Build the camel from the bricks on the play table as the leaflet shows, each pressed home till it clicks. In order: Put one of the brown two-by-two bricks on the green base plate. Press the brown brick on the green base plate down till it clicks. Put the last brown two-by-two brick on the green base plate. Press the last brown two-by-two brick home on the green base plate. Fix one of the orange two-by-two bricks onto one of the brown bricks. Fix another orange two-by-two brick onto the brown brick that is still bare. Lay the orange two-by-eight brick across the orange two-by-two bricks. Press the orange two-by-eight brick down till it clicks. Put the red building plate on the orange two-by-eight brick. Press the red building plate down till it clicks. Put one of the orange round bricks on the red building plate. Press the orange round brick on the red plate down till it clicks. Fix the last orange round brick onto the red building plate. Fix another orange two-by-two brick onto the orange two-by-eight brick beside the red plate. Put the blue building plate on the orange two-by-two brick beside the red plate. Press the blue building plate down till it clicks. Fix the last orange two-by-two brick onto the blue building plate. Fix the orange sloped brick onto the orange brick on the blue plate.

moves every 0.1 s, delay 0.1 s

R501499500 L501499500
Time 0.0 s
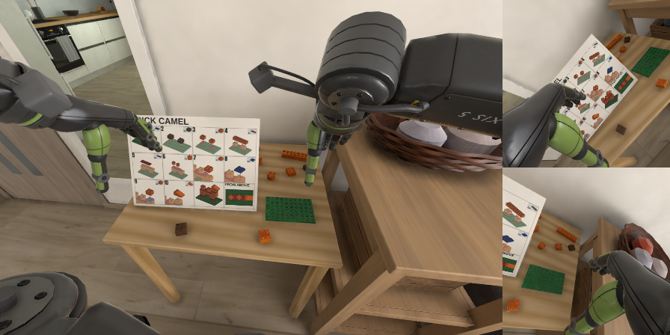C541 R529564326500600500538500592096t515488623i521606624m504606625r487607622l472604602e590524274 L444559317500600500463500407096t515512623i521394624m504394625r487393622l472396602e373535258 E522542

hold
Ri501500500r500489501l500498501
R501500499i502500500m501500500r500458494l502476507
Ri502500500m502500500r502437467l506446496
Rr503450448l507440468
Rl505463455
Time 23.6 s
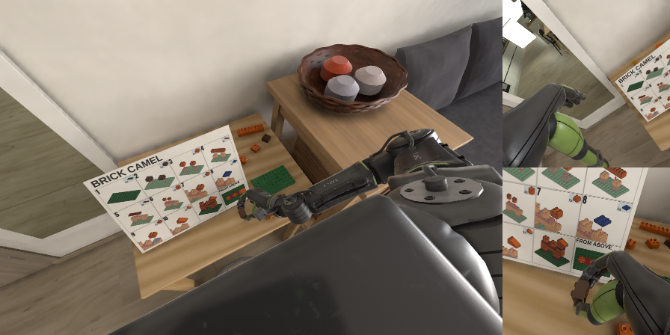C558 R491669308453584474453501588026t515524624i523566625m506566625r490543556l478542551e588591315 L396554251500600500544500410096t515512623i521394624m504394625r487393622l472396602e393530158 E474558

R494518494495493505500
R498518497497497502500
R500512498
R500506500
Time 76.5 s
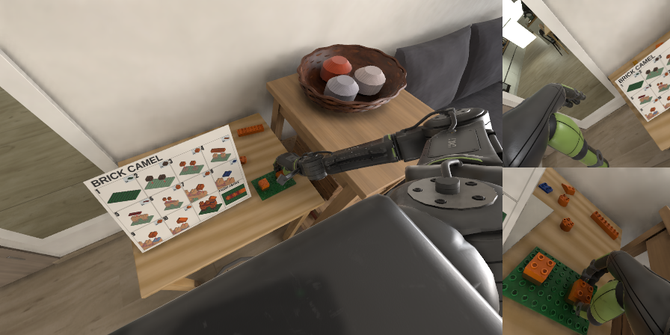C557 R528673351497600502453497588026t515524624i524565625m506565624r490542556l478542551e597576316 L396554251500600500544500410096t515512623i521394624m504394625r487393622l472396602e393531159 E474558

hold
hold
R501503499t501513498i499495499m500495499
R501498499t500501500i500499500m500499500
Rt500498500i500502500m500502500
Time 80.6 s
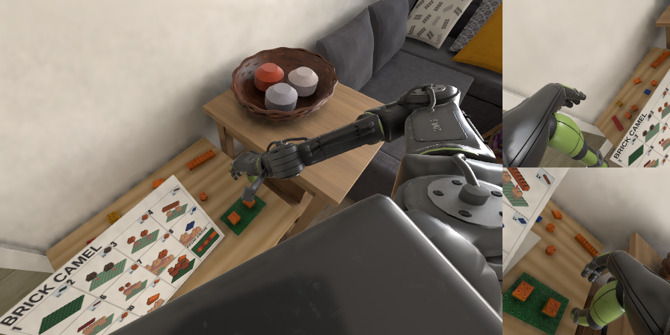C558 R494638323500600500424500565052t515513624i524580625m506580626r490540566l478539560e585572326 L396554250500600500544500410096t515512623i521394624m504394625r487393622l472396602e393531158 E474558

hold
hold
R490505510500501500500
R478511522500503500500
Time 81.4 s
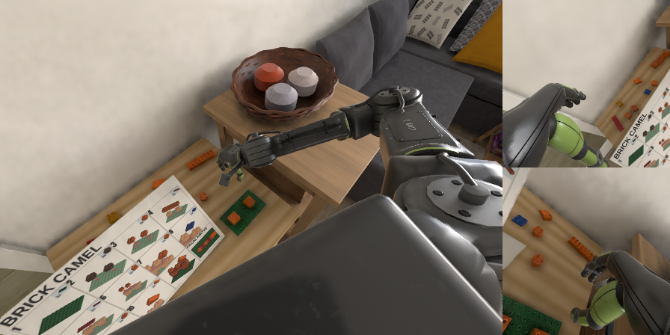C558 R478646339501600500428501570052t515513624i524580625m506580626r490540566l478539560e569576332 L396554250500600500544500410096t515512623i521394624m504394625r487393622l472396602e393531158 E474558

R467515534501504501500
R467515533501504501500
R467516533501504500500
R467516532500504500500e459507501
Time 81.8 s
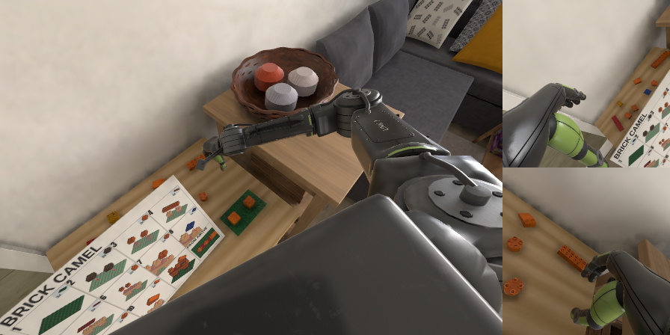C558 R463654354501600500432501574052t515513624i524580625m506580626r490540566l478539560e552581334 L396554250500600500544500410096t515512623i521394624m504394625r487393622l472396602e393531158 E474558

R467516533500504501500e456506499
R468516533501504501500
R471518530501504501500
R475520525501503500500
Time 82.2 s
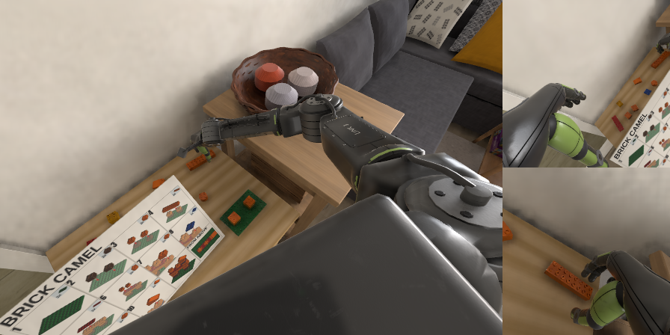C558 R448662368500600499437501578052t515513624i524580625m506580626r490540566l478539560e533584332 L397554250500600500544500410096t515512623i521394624m504394625r487393622l472396602e393531158 E474558

R485521516501502500500
R493519507
R499511503
hold
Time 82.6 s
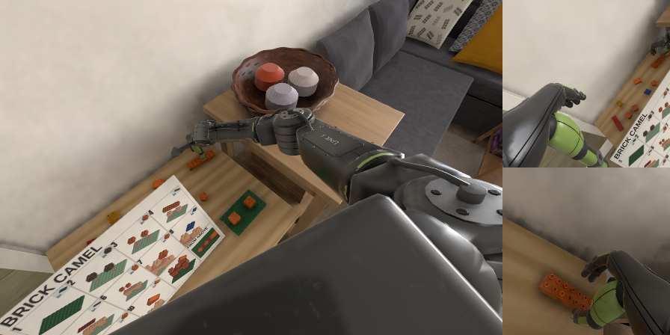C558 R444669373501600499438501579052t515513624i524580625m506580626r490540566l478539560e523588327 L397554250500600500544500410096t515512623i521394624m504394625r487393622l472396602e394531158 E474558

R502500500
hold
hold
hold
hold
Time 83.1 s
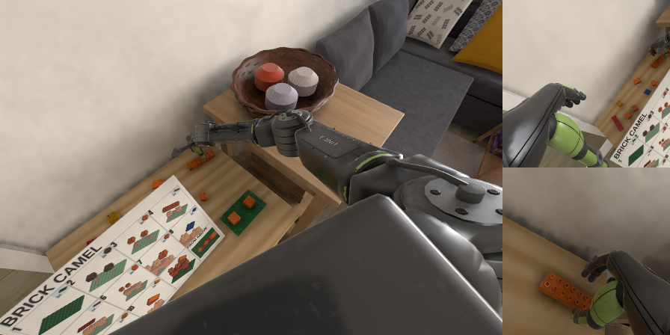C558 R444670373500600500438500579052t515513624i524580625m506580626r490540566l478539560e523588327 L397554250500600500544500410096t515512623i521394624m504394625r487393622l472396602e393531158 E474558

R502498499
hold
hold
hold
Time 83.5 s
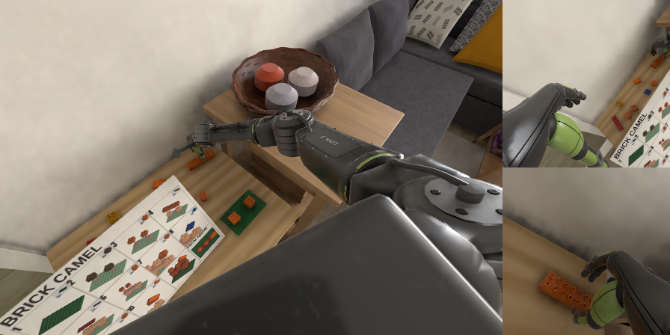C558 R444669373500600500438500579052t515513624i524580625m506580626r490540566l478539560e523588327 L397554250500600500544500410096t515512623i521394624m504394625r487393622l472396602e393531158 E474558

R502509499500501501500t500505500i500495500m500495500
R502518498
R502519498t500505500i500495500m500495500
R501514499t500504500i500495500m500495500
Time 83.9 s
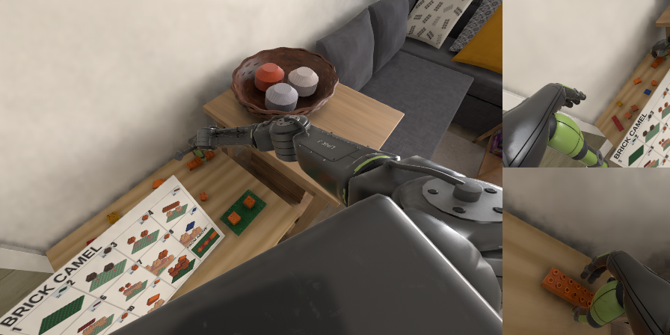C558 R444676372500600500439500579043t515517624i524575625m506575626r490540566l478539560e521592325 L397554250500600500544500410096t515512623i521394624m504394625r487393622l472396602e393531158 E474558

R502508499t500504500i500495500m500495500
Rt500504500i500495500m500495500
Rt500504500i500495500m500495500
R501499500t500504500i500495500m500495500
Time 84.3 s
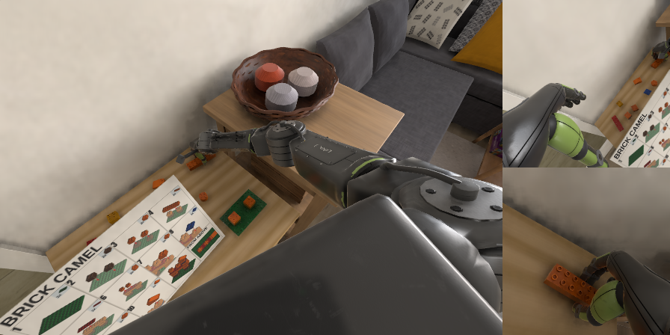C558 R444678372500600500439500579032t515522624i524569626m506569626r490540566l478539560e520593323 L397554250500600500544500410096t515512623i521394624m504394625r487393622l472396602e393531158 E474558

Rt500505500i500495500m500494500
Rt500500499i500497500m500499500
Rt501511498i499495499m500495498r500501499l500500499
R501498500t502523494i498490497m500490496r500500497l501500497
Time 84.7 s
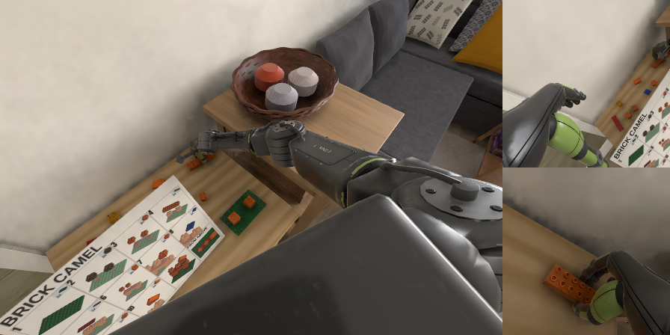C558 R444678372500600500439500579028t515522624i524566626m506566626r490540565l478539559e519593323 L397554250500600500544500410096t515512623i521394624m504394625r487393622l472396602e393531158 E474558

R501494500t503532490i498486495m500486494
R501488500t503530490r500500497l501501497
R501482499t503531490i498484495m499485494r500500497l501501497e508489510
R501480499
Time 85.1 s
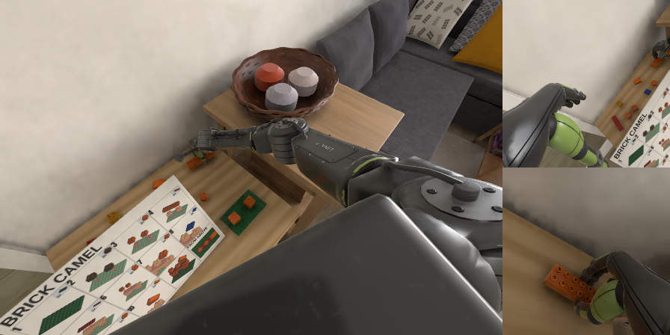C558 R444674372500600500439500579026t515525624i524565625m507566625r490540561l479540556e522590326 L397554250500600500544500410096t515512623i521394624m504394625r487393622l472396602e393531158 E474558

R502486500t503530489r500500497l500500498
hold
Rr500501497l500500498
hold
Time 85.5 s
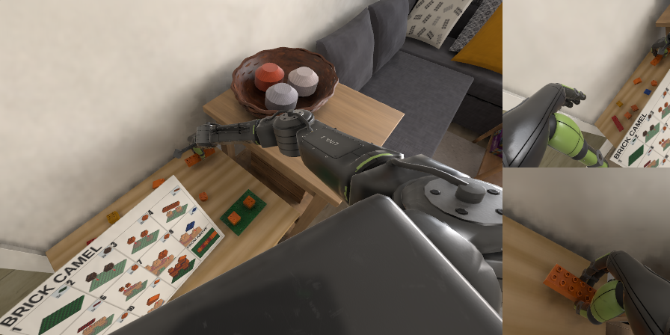C558 R444670372500600500439500579026t515525624i523566626m506566626r490540558l479540553e523588327 L397554250500600500544500410096t515512623i521394624m504394625r487393622l472396602e393531158 E474558

R502498497
R511495488500499500500r499501499l500501499
R521490479500498501500
R529487471500497501500
